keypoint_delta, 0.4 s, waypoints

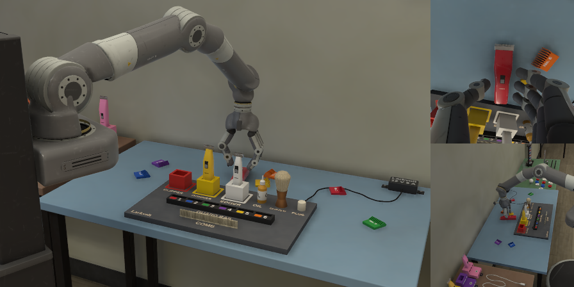R 90 666 1701, -2 100 -8, 97 0 -23, 50, tips 0 -37 176, 30 36 178, 0 35 178, -30 36 178. Base. Camera 732, 0 33 94, 100 0 0

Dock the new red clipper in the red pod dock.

R502539500497499499497499498t500500500i500500500m500500500r500500500 B500500500
